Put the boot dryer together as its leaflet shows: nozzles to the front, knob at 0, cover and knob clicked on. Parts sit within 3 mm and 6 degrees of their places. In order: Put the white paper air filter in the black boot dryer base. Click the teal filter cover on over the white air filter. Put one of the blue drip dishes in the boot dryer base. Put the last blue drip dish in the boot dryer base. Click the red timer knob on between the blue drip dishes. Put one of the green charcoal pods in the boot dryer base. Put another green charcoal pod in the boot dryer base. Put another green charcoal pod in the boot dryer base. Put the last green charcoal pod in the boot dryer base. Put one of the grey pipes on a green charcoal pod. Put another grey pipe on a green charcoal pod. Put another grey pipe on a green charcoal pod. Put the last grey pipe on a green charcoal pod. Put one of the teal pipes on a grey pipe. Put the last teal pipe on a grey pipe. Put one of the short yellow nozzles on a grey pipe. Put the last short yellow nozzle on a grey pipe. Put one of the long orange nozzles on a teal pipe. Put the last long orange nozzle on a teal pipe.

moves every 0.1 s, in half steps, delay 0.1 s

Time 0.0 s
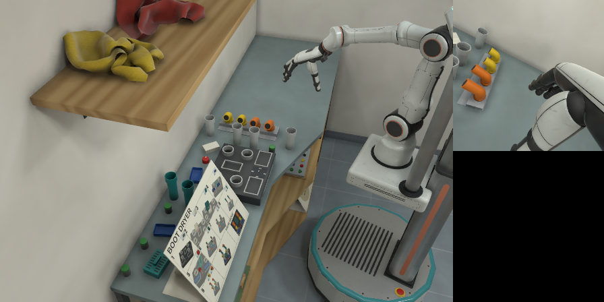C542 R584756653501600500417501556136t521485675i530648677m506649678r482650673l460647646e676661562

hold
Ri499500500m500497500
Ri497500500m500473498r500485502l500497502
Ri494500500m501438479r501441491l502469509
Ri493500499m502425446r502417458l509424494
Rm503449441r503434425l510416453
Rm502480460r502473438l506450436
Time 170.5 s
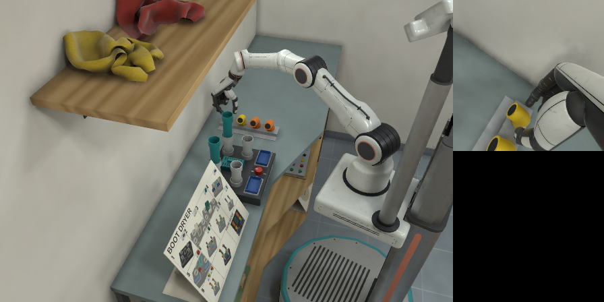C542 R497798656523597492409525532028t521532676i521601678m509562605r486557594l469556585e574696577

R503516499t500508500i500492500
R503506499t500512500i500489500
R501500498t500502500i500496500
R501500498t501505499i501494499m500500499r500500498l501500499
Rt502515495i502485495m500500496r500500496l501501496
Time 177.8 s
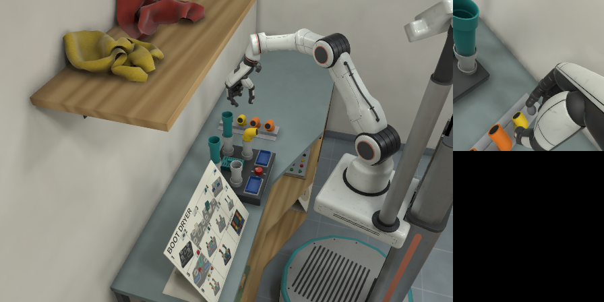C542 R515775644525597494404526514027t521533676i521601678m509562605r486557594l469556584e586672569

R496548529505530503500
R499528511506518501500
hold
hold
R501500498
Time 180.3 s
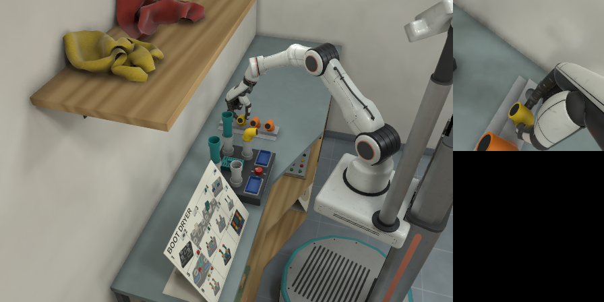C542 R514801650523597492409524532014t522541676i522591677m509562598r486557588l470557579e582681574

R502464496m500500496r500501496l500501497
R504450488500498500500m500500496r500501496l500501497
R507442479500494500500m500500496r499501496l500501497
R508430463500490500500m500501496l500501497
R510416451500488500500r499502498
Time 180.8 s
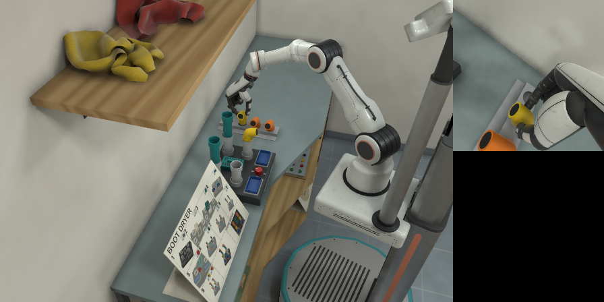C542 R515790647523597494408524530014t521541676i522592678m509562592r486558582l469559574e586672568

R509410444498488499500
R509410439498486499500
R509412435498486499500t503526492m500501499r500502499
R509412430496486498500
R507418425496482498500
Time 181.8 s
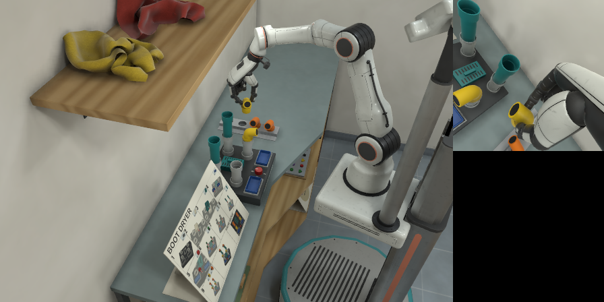C542 R518749609523597505404524488015t522541676i522592678m509564589r486561580l469559572e600647540

R493478391496448498500
R492486388496448498500
R491496387496448498500
R491504392496450498500
R490516393496448498500
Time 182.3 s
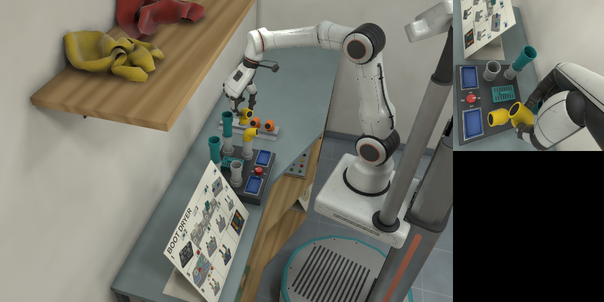C542 R515745581519597516420525445015t522541676i522592678m509564589r486561580l469559572e602644530

R489528395496448498500
R486538401498452499500
R485542402498454499500
R486544405496458498500
R488540418496464498500
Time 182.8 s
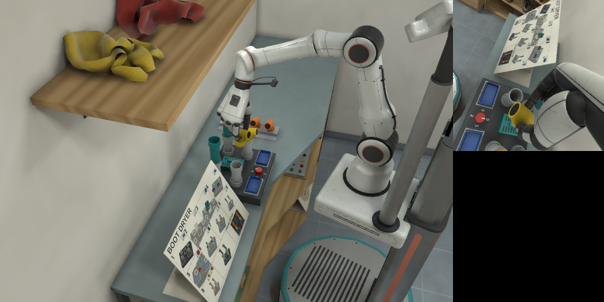C542 R511754554512597523454526415015t522541676i522592678m509564589r486561580l469559572e598644525

R492530437497472501500
R495520457497482501500
R499510479497492501500
R501502494497498501500
hold
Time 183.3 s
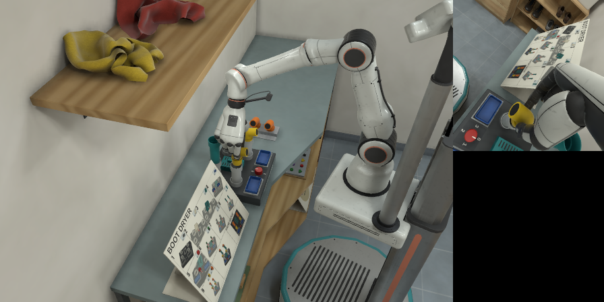C542 R509760542508597524470526408015t522541676i522592678m509564589r486561580l469559572e595645524

hold
hold
hold
R504498502
R503498504
hold
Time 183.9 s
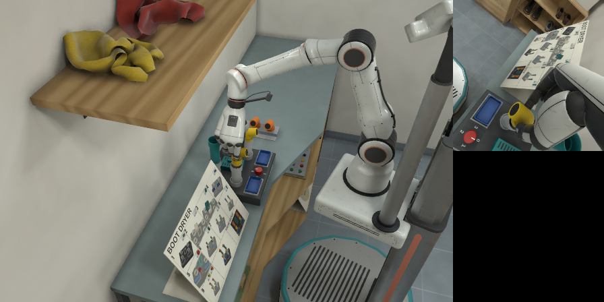C542 R509760542508597523470525408015t522541676i522592678m509564589r486561580l469559572e595645524

hold
hold
R502508501
R501518503499502502500
R501524503
R501522503500502500500
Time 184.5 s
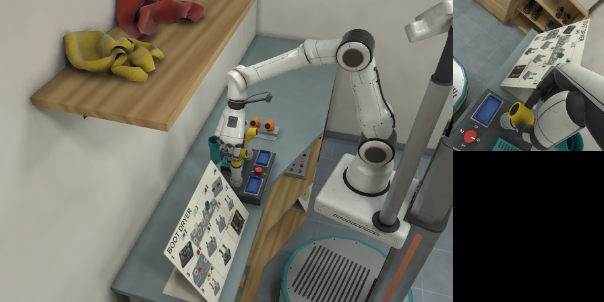C542 R508763542507597523469524408015t522541676i522592678m509564589r486561580l469559572e593646525

R502524501
R503524499t504526492
R503516499
hold
hold
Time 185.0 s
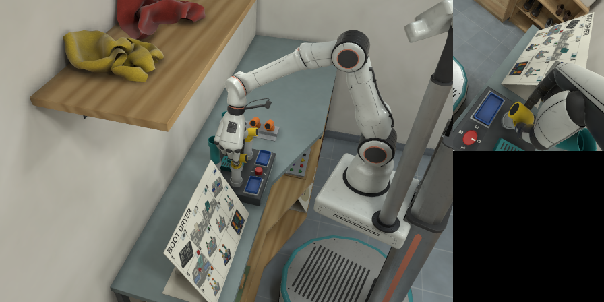C542 R508768542508597523469524408015t523541676i522591678m509564589r486561580l469559572e591647526

Rt502520495i502481495
Rt501507499i501494499
Rt500499500i500501500
Rt500499500
Rt500499500i500502500
Rt500498500i500502500
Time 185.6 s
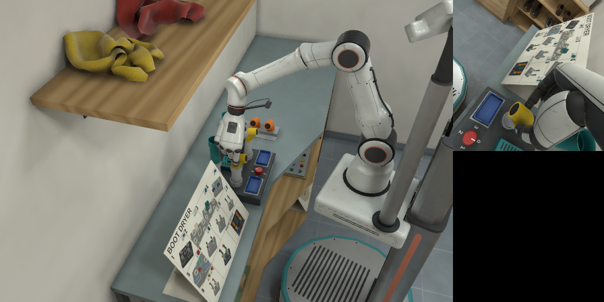C542 R508769542508597523469524408019t523538676i522594678m510564589r486561580l469559572e591647526

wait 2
R502498501t500499500i500501500m500499504r500499502l500499502
Ri500502500m500499508r500500505l501496504
R502494501t499497500i499503500m499499508r500499506l501497507
R503478499t499496500i499504500m499500509r500499504l501499504
R503458499m500500503r500496506l501500503
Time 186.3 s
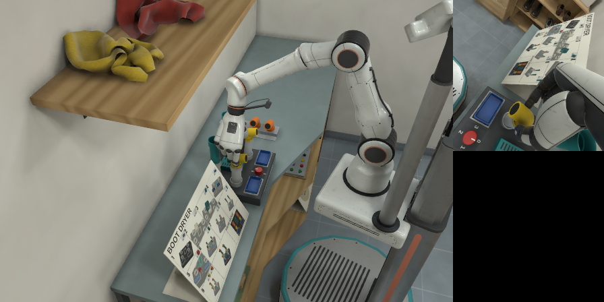C542 R508768542508597523469524408024t522535676i522598678m509562597r486560586l469556578e592647525

R503440499500504500500m500500503r500497505l500500502
R504426505500510500500m500500503r500498505l500500502
R514418521500522500500r500500503l500500502
R525418540498532499500m500500503r500500503l501500502
R541440564498538499500m500500503l501500503
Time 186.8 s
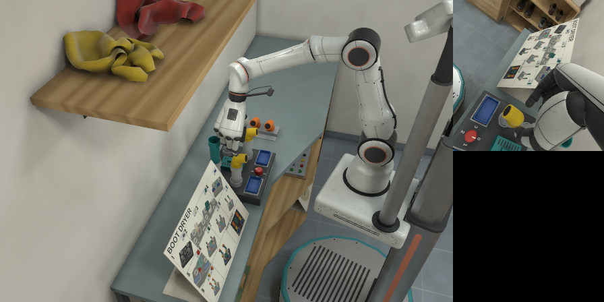C542 R509752544509597522461524411027t522533676i521601678m509562602r486557592l469556581e599643523

R554474584499540497500
R558506593501540498500
R556522596501540498500
R552530599501540498500
R544530602503540499500
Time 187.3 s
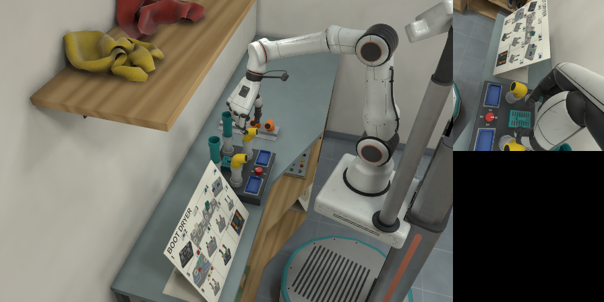C542 R524747568517597515429523434027t522533676i521601678m509562605r486557594l470556584e609641525

R537532602503540499500
R529532605503538499500
R520530609503540499500
R514528608503538499500
R509528613504540500500
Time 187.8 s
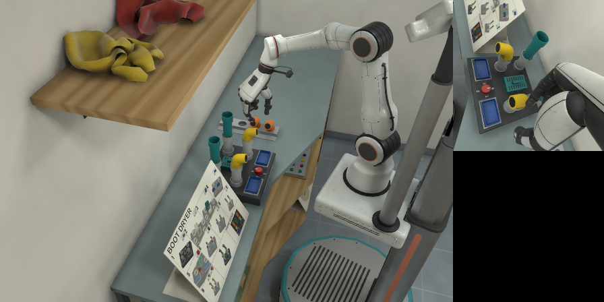C542 R532755595523597507410524464027t522533676i521601678m509562605r486557594l470556584e605645537

R503528612504540500500
R499526612504540500500
R496528613504540500500
R496534608504538502500
R498544605504538502500
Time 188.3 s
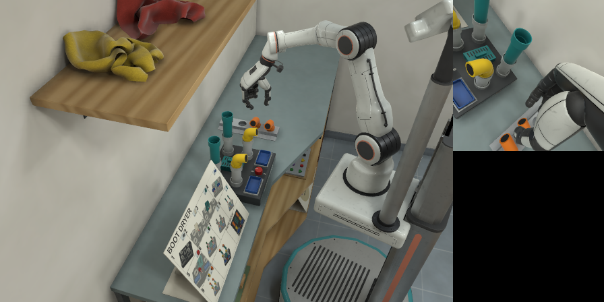C542 R532763625525597498403525500027t522533676i521601678m509562605r486557594l470556584e599654553

R498560587504538500500
R499570567506536501500
R498562535506526501500
R499546515506518501500
R499526502
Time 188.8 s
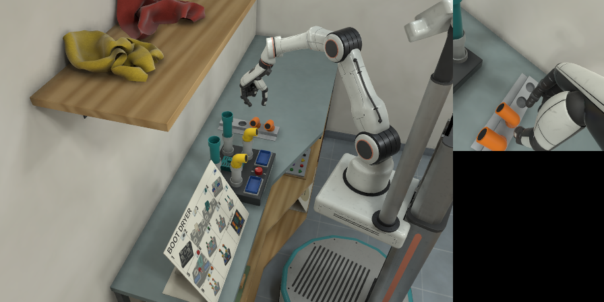C542 R531778643524597491408525530027t522533676i521601678m509562605r486557594l470556584e595662564

R499508497504502502500
hold
hold
hold
hold
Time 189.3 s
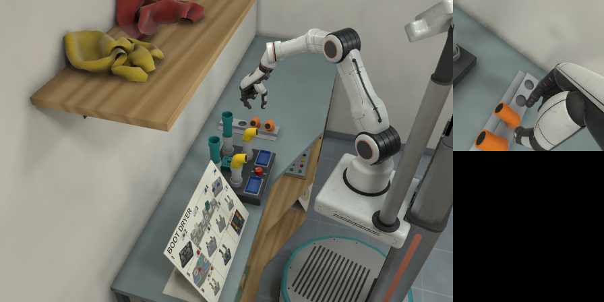C542 R531780643523597492409524533027t522533676i521601678m509562605r486557594l470556584e595662563

hold
R500500496
hold
hold
hold
R501512498
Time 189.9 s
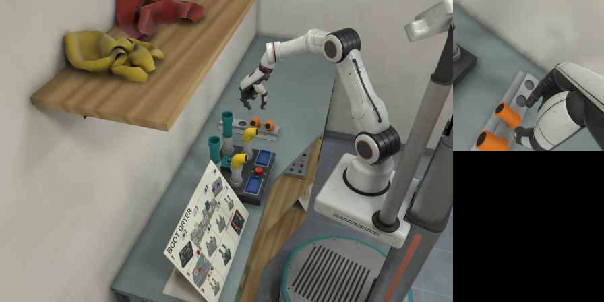C542 R531781643523597492409524532027t522533676i521601678m509562605r486557594l470556584e595662563

R501528498
R501540498
R501538498
R501536498
R501536498500500500500
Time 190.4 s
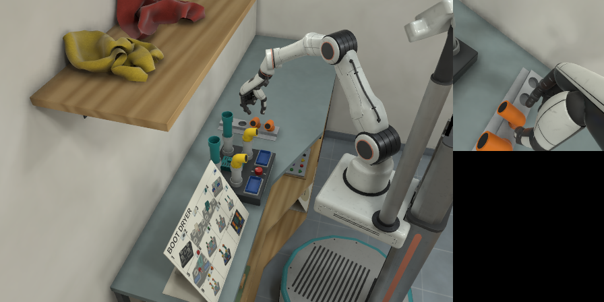C542 R531790643523597492409524532027t522533676i521601678m509562605r486557594l470556584e593666566

R501536498
R501536498
R501532498
R501526498t500502500i500497500
R503516499t500507500i500492500
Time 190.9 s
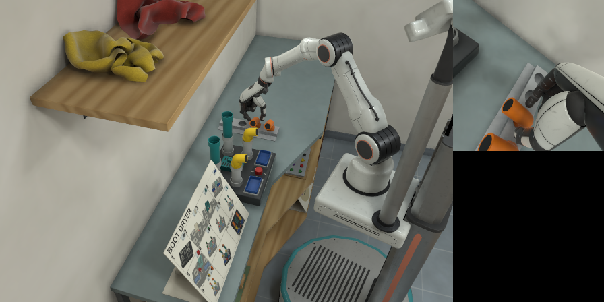C542 R531800643523597492409525532026t522533676i521600678m509562605r486557594l470556584e591670570

R501506498t500511500i501488500
R501500498t500499500i500499500
Rt501506499i501493498m500500499r500501498l500500499
Rt501517495i502483494m500499495r500500496l500500496
Rt502527492i504474491r500500496l501501496
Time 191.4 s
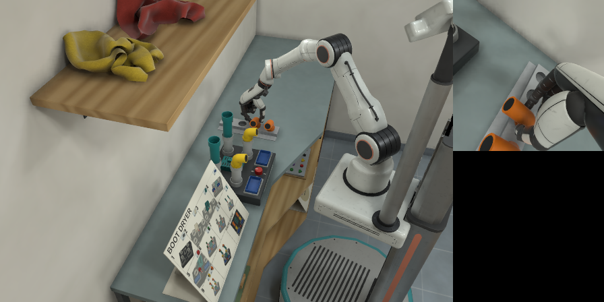C542 R531801643523597492409525532016t522539676i522592677m509562603r486557592l470556582e591670570

Rm500500495r500500496l501501496
R501498498t502526492m500500495r500500496l501501497
R501496498i503475492r500500496l501501497
R501480498m500500496r500501496l500501497
R501462498500498500500m500500496r500501496l500501497
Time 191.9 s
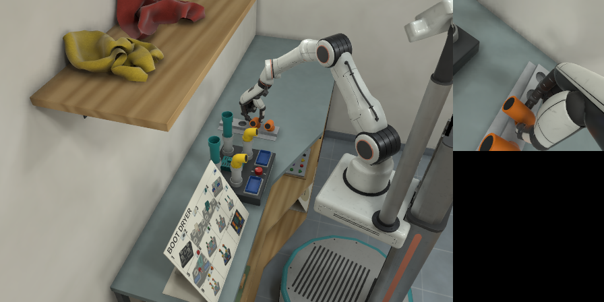C542 R531800643523597492409525532014t522541676i522592677m509562596r486557586l470558577e591670569

R499446497500490500500
R500436496500480500500m500501496r499501496l500501497
R497416492500468500500
R496402487500458500500
R492394480498452499500m500502498r500502499
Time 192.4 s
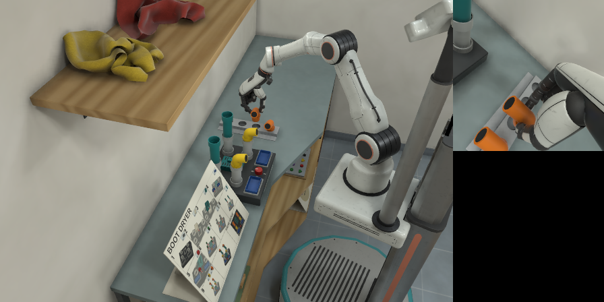C542 R530781642524597499404524511015t522541676i521592677m509563590r486558581l469559573e594663565

R487392473496452498500
R483396464496452498500
R478398455498450499500r499502499
R473406443498450499500
R468416436497452496500
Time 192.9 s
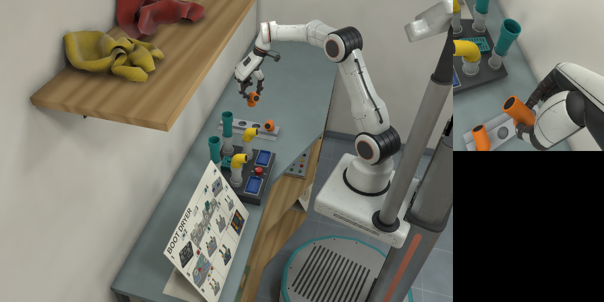C542 R525753632522597510409524467016t522541676i521592677m509564589r485561580l469559573e595658558

R463426427497452496500
R459434418496452498500
R455444412496452498500
R453450408497450496500
R455456409497452496500
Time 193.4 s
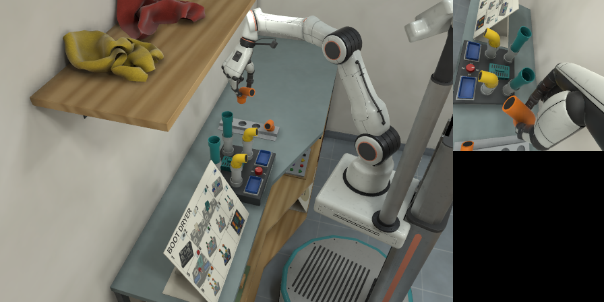C542 R514738614517597518429525434016t522541676i521592677m509564589r485561580l469559573e591656551

R454458406496452498500
R456466410496454498500
R459478418496458498500t501525493
R471500442496468498500
R485516468498478499500
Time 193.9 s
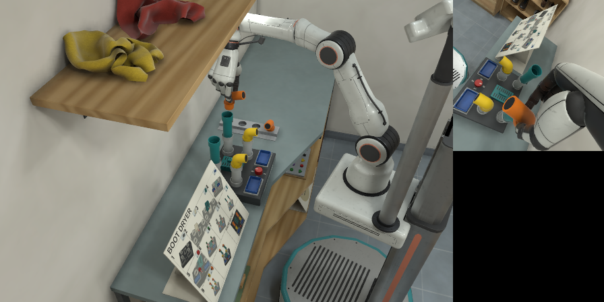C542 R502730590509597524465525410016t522541676i521592677m509564589r485561580l469559573e584656544

R496516487498488499500
hold
R503498499
hold
hold
hold
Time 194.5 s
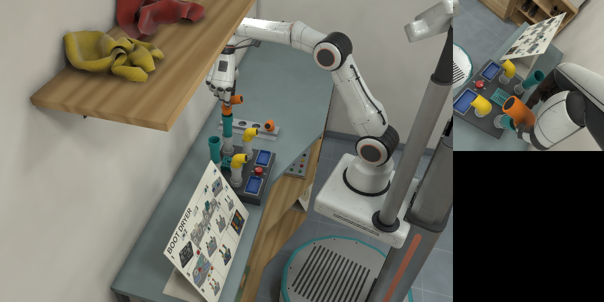C542 R501732589508597524470525408016t522541676i521592677m509564589r485561580l469559573e583657544

hold
R504498500
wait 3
R501508503499500497500
R500518504498500495500
R501524503
